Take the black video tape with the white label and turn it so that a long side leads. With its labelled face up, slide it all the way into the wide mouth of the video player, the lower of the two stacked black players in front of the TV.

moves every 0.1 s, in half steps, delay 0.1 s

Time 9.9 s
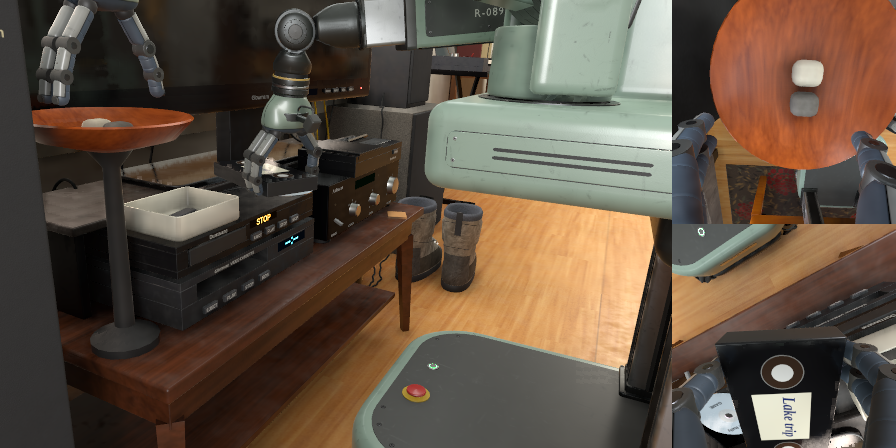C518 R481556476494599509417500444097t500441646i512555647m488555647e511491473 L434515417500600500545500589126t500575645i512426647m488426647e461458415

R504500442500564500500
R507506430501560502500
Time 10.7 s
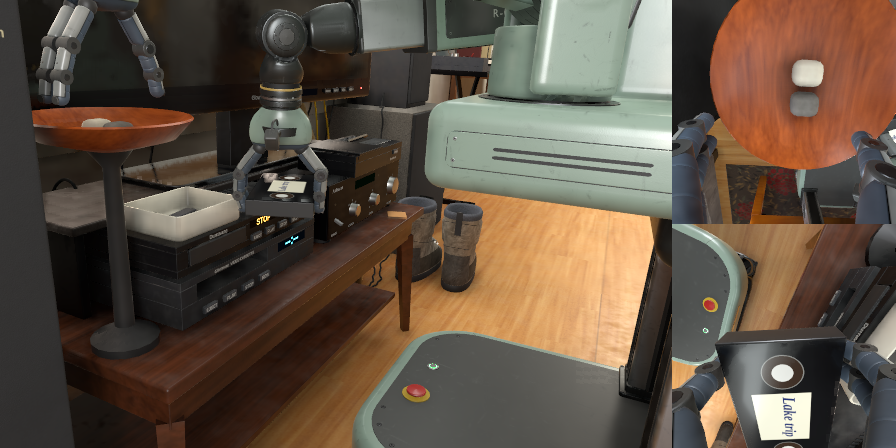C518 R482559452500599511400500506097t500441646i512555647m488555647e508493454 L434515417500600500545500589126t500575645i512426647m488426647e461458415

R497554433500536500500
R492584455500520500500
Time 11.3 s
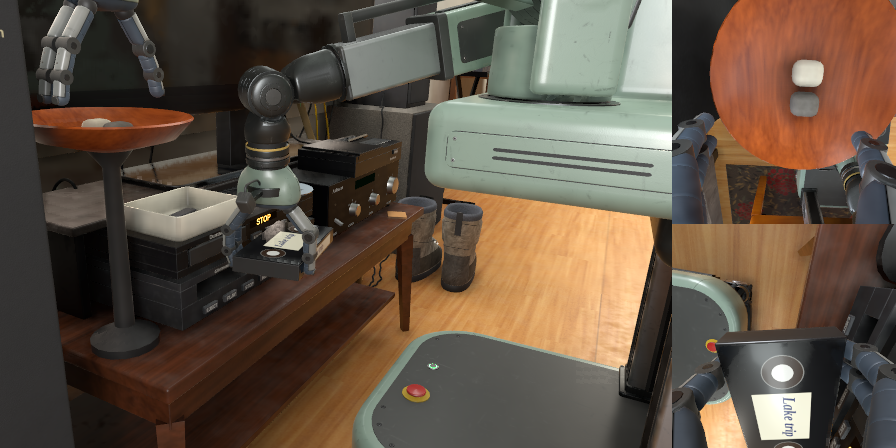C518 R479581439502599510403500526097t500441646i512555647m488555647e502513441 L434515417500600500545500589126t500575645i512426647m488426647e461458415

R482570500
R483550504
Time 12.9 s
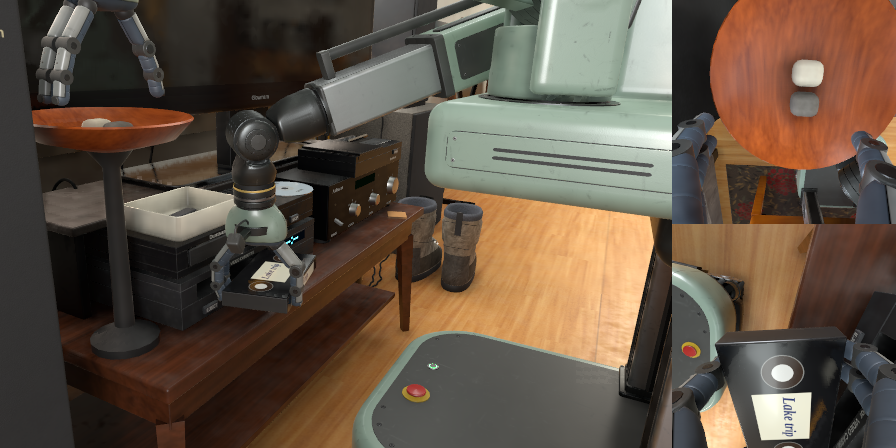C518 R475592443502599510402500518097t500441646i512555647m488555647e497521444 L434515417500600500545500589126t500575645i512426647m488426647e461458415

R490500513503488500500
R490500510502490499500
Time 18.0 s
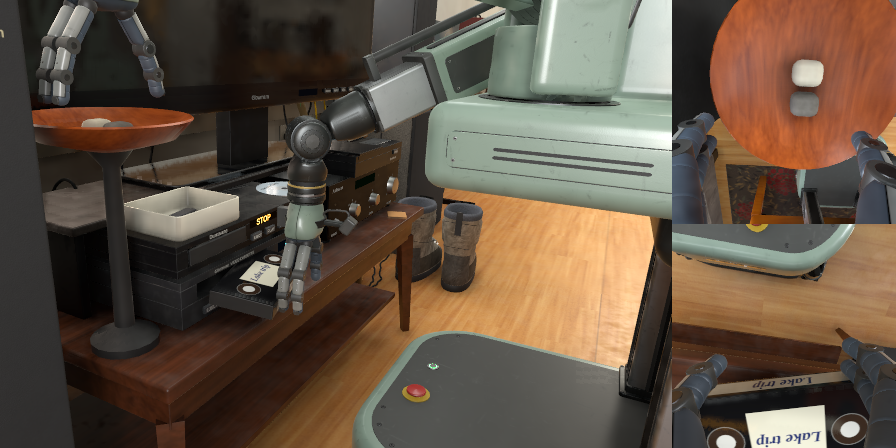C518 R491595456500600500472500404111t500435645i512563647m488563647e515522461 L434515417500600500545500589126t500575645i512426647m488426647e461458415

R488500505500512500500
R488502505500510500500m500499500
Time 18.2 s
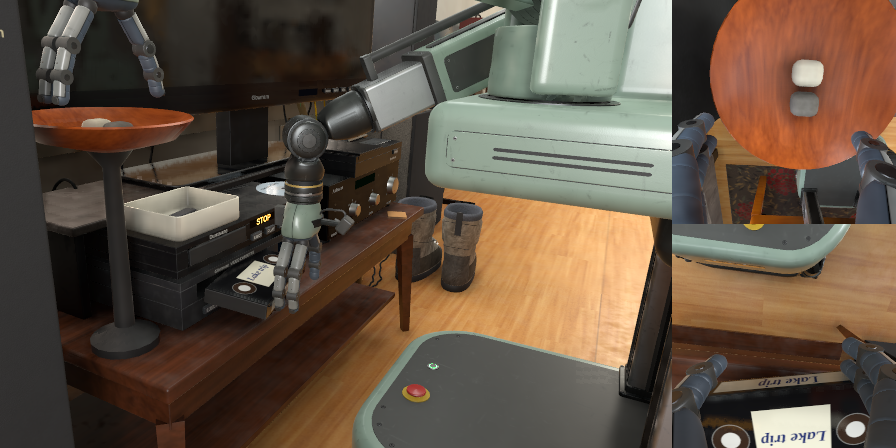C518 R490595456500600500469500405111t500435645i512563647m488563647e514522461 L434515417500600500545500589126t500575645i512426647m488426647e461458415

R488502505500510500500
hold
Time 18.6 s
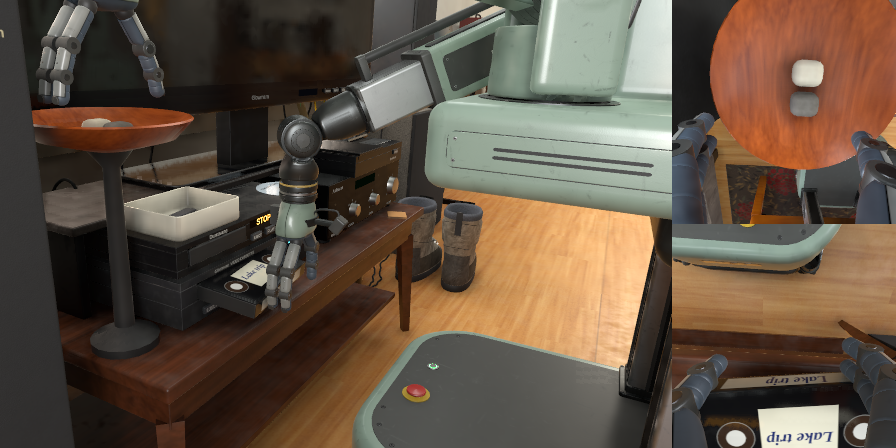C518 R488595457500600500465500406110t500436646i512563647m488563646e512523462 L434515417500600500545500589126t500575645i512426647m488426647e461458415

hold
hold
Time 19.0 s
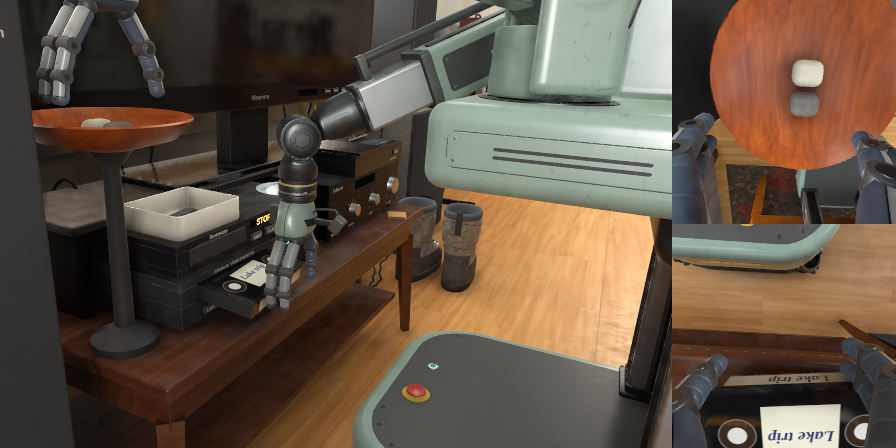C518 R488595457500600500465500406110t500436646i512563647m488563647e512522462 L434515417500600500545500589126t500575645i512426647m488426647e461458415

R483494496
R470490491
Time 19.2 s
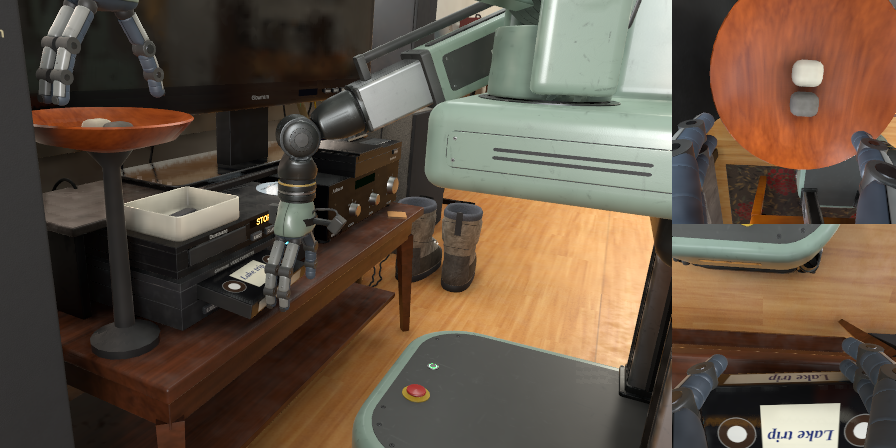C518 R487594457500600500465500406110t500436646i512563647m488563647e511522461 L434515417500600500545500589126t500575645i512426647m488426647e461458415

R458488490501502502500m500501500
R454488494501504502500
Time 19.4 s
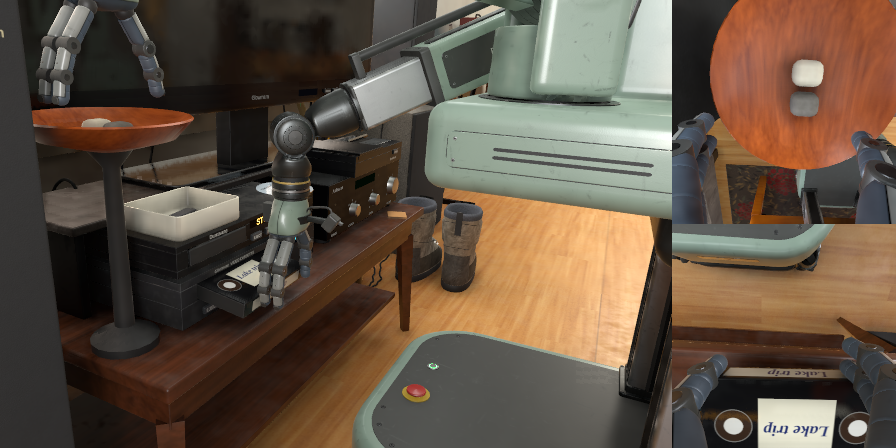C518 R485593456500600500465500407110t500436646i512563647m488563647e510522461 L434515417500600500545500589126t500575645i512426647m488426647e461458415

R450490502500504503500
R452494511498504501500
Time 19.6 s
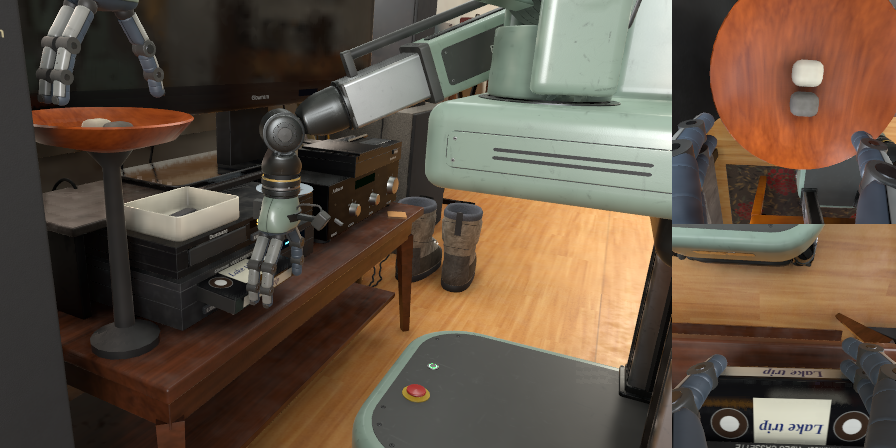C518 R480592456500600500463500407111t500435645i512563647m488563647e504521460 L434515417500600500545500589126t500575645i512426647m488426647e461458415

R457496514500504500500t500501500
R464498516
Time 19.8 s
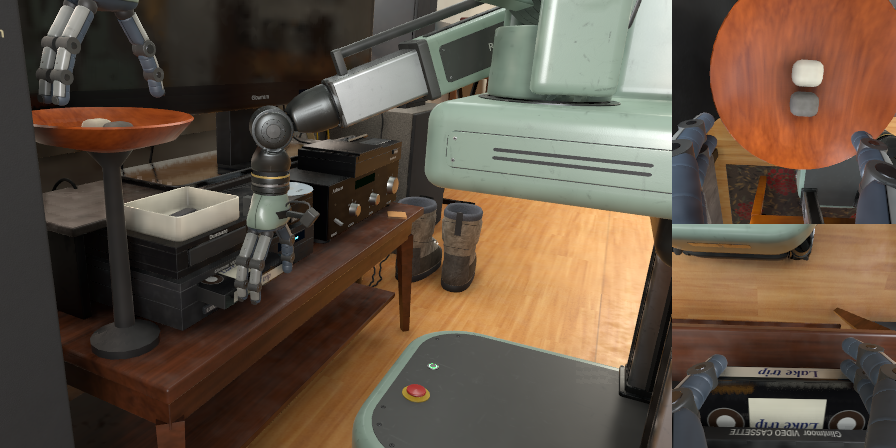C518 R476592457500600500462500408111t500436645i512563647m488564647e500521461 L434515417500600500545500589126t500575645i512426647m488426647e461458415

R472500513
R479500509
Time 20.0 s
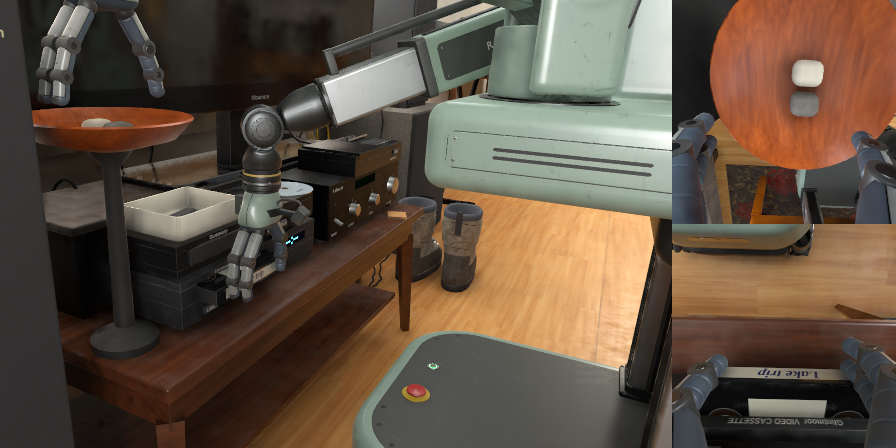C518 R473591458500600500461500408110t500436645i512563647m488564647e498521462 L434515417500600500545500589126t500575645i512426647m488426647e461458415

R488500507
R495500504
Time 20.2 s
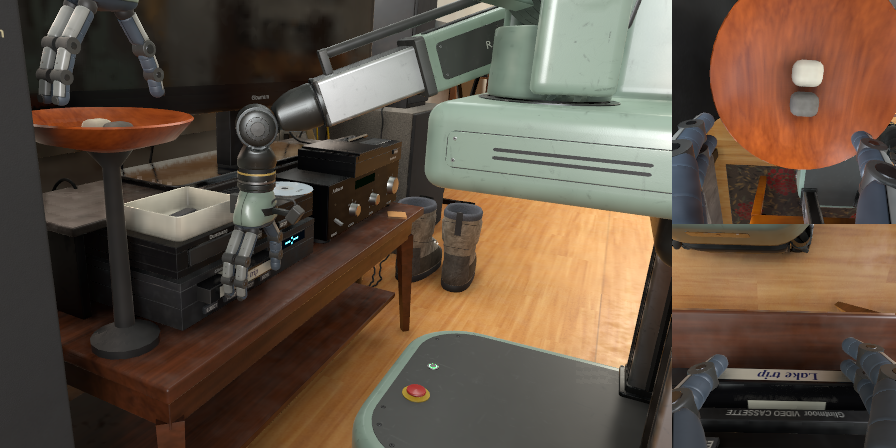C518 R471591459500600500461500408110t500436645i512563647m488564647e496521463 L434515417500600500545500589126t500575645i512426647m488426647e461458415

hold
hold
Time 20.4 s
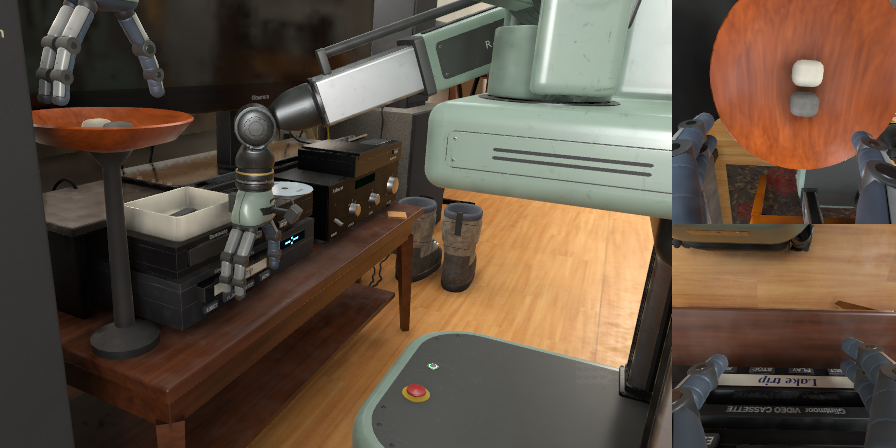C518 R471591459500600500461500408110t500436645i512563647m488564647e496521463 L434515417500600500545500589126t500575645i512426647m488426647e461458415

hold
hold
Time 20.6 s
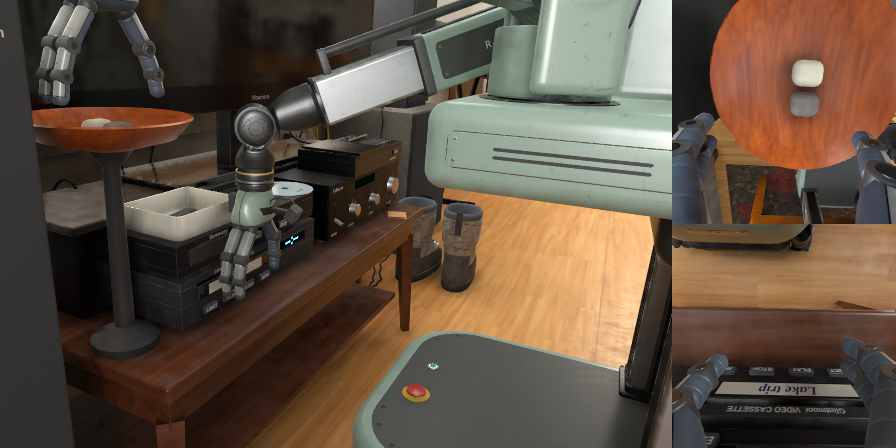C518 R471591459500600500461500408110t500436645i512563647m488564647e496521463 L434515417500600500545500589126t500575645i512426647m488426647e461458415

R512498493t500496500i500504500m500504500
R527492486500498500500t500490500i500511499m500510500
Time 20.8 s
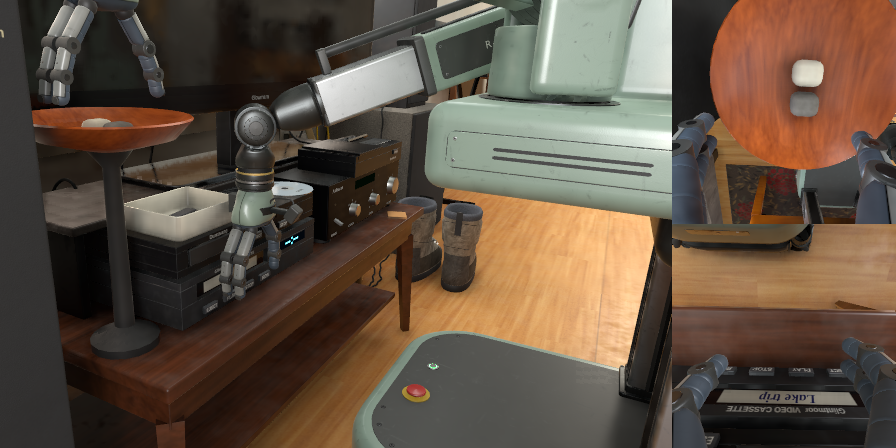C518 R471591459500600500461500408112t500435645i512564647m488564647e496520463 L434515417500600500545500589126t500575645i512426647m488426647e461458415

R543486477498496501500i500509500
R555480473i500506500m500506500
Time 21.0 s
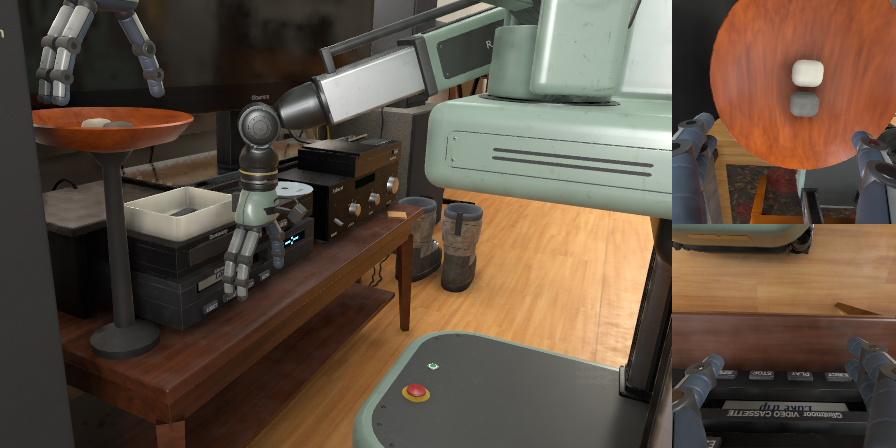C518 R475590457500600500462500407126t500428646i512572646m488572646e500519461 L434515417500600500545500589126t500575645i512426647m488426647e461458415

R564474468t500497500
R567472465
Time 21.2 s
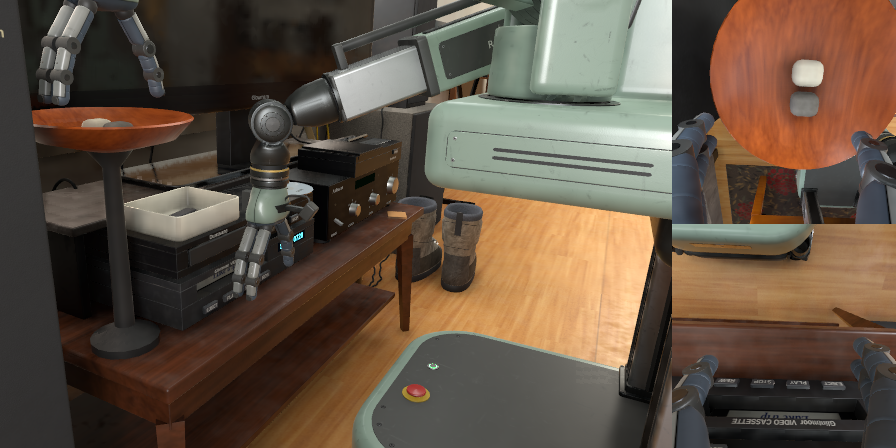C518 R478589456499600500463500407126t500426645i512574647m488574646e502518461 L434515417500600500545500589126t500575645i512426647m488426647e461458415

R563474469
R551480474
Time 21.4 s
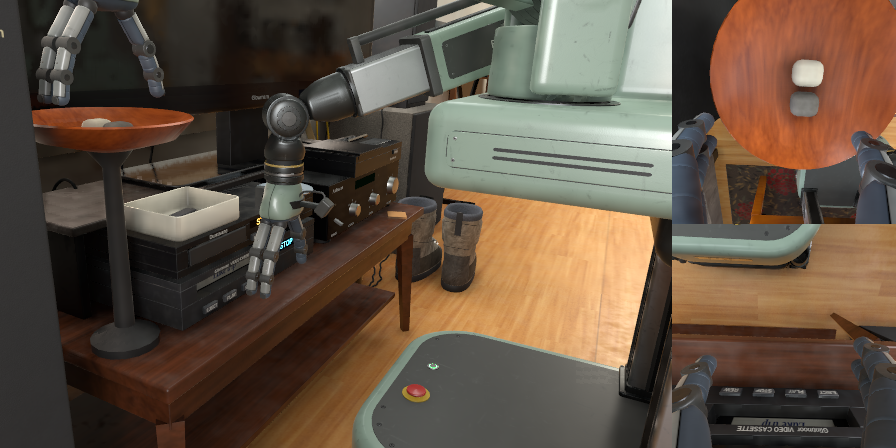C518 R485586452499600500463499407126t500425645i512574647m488574646e510515458 L434515417500600500545500589126t500575645i512426647m488426647e461458415

R533488483
hold
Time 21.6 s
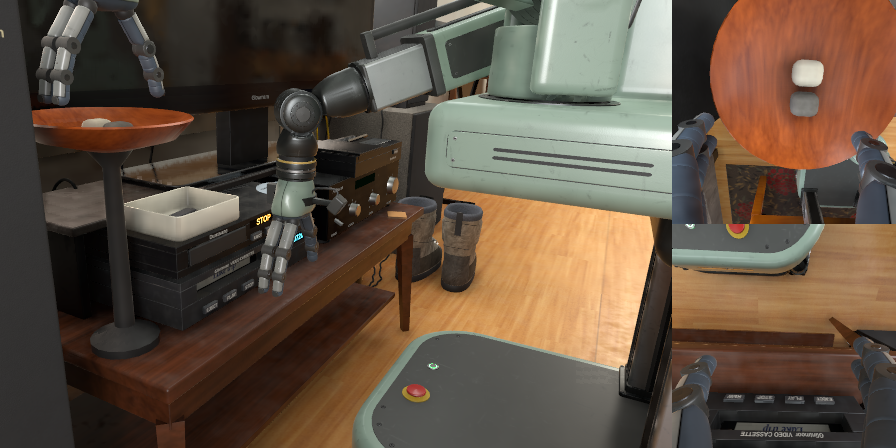C518 R489584450499600500463499407126t500425645i512574647m488574646e514514456 L434515417500600500545500589126t500575645i512426647m488426647e461458415

hold
hold
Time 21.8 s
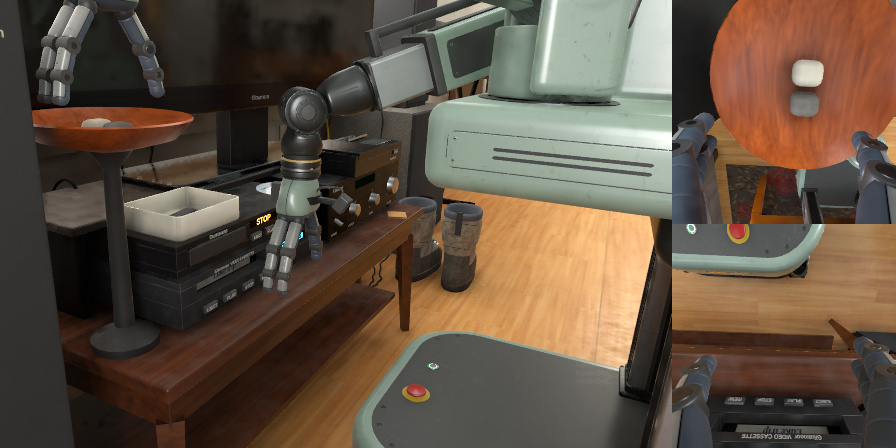C518 R489584450499600500463499407126t500425645i512574647m488574646e514514456 L434515417500600500545500589126t500575645i512426647m488426647e461458415

hold
hold
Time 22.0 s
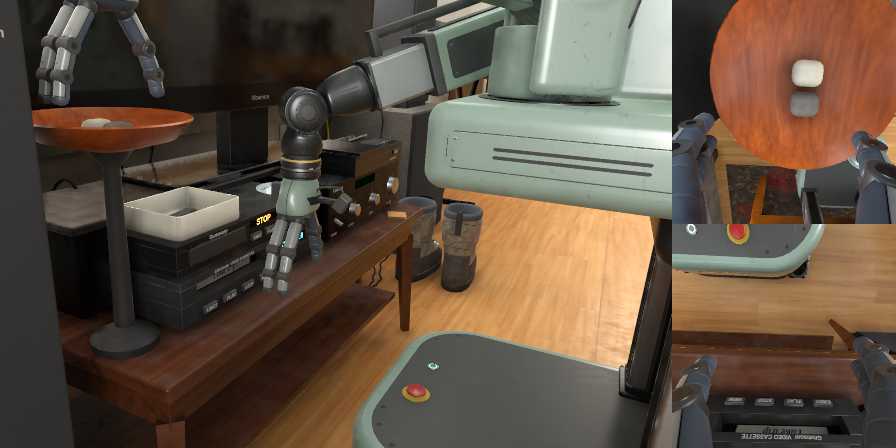C518 R489584450499600500463499407126t500425645i512574647m488574646e514514456 L434515417500600500545500589126t500575645i512426647m488426647e461458415

hold
hold
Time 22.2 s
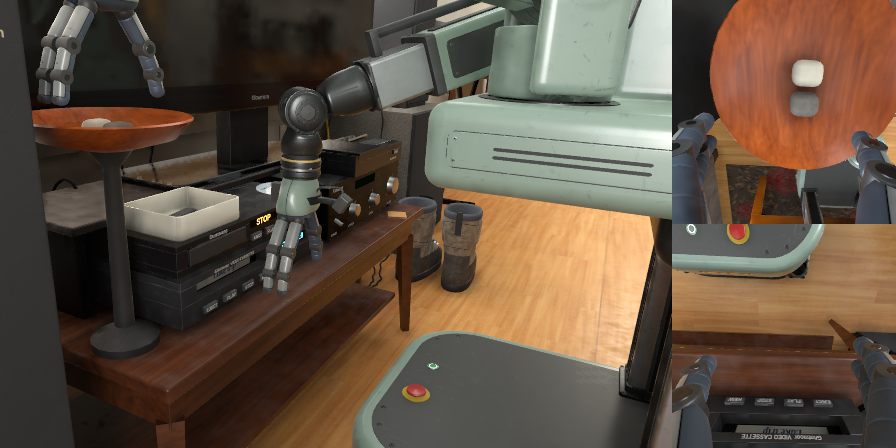C518 R489584450499600500463499407126t500425645i512574647m488574646e514514456 L434515417500600500545500589126t500575645i512426647m488426647e461458415

hold
hold
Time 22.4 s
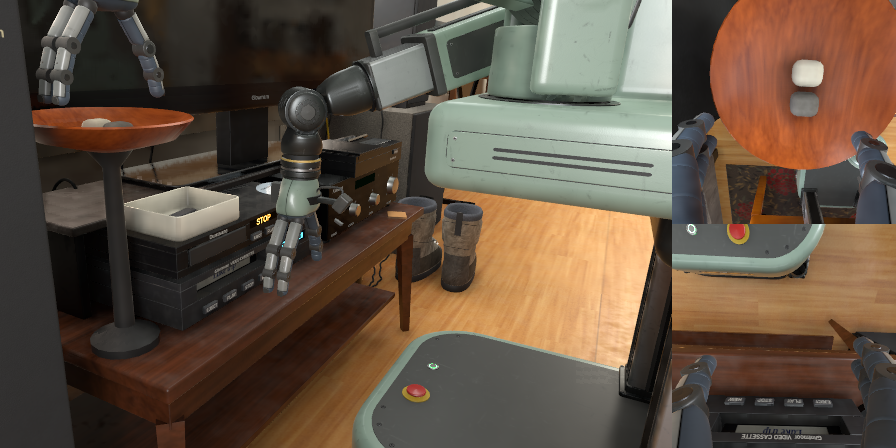C518 R489584450499600500463499407126t500425645i512574647m488574646e514514456 L434515417500600500545500589126t500575645i512426647m488426647e461458415

done
